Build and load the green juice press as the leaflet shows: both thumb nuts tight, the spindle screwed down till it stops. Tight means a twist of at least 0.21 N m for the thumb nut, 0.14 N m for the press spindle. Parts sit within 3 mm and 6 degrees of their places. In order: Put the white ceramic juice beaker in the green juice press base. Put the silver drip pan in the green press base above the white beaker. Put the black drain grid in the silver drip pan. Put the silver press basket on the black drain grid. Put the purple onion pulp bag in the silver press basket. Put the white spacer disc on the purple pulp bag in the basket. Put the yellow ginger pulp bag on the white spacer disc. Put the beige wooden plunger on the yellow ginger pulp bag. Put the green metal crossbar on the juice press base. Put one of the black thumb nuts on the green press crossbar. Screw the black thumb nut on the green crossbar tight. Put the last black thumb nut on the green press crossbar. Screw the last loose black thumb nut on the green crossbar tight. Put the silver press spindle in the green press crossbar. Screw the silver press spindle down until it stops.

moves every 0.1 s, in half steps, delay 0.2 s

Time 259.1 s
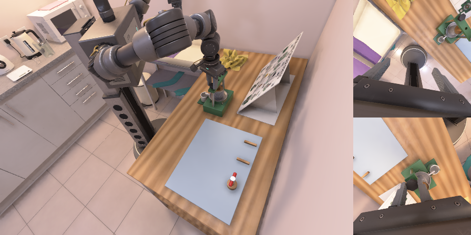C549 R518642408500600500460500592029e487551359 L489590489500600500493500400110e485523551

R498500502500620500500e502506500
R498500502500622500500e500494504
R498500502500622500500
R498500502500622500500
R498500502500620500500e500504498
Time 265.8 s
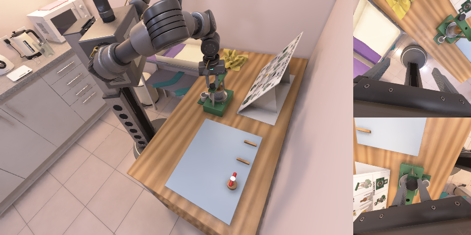C549 R518642408500600500406500533028e486546362 L489590489500600500493500400110e485523551

R498500500500622500500
R498500500500622500500
R498500500500622500500e505514494
R498500500500622500500
R498500502500622500500
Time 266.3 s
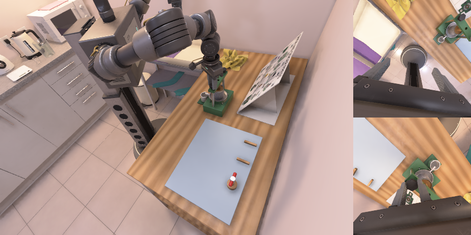C549 R518642408500600500480500598028e487550360 L489590489500600500493500400110e485523551

R498500502500620500500
R498500502500620500500e502510498
R498500502500620500500e498492504
R498500502500620500500
R498500502500622500500e502504500
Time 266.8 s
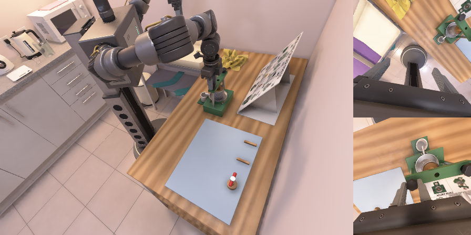C549 R518642408500600500573500568028e487552359 L489590489500600500493500400110e485523551

R498500502500622500500e502506498
R498500502500622500500e500492504
R500500502500620500500
R500500502500620500500e500502500
R500500502500622500500
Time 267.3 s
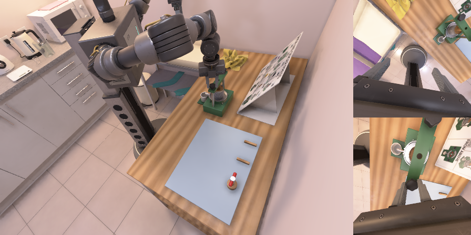C549 R518642408500600500596500472028e487552359 L489590489500600500493500400110e485523551

R500500502500622500500e498492504
R500500502500622500500
R500500502500596500500
R500500502500554500500
hold
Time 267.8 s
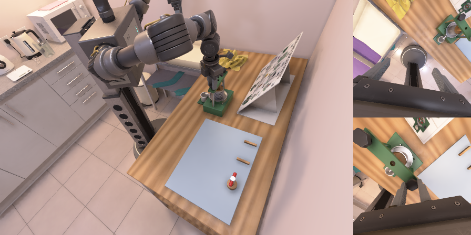C549 R518642408500600500530500405028e487552359 L489590489500600500493500400110e485523551

hold
hold
R500500502500500500515
R500500502500500500510e500492504
hold
hold
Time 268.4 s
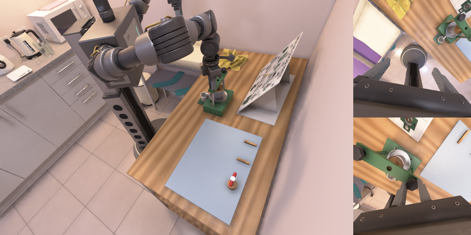C549 R518642408500600500522500402039e487552359 L489590489500600500493500400110e485523551

hold
hold
R500500500500474500500
R500500500500430500500
R500500500500396500500
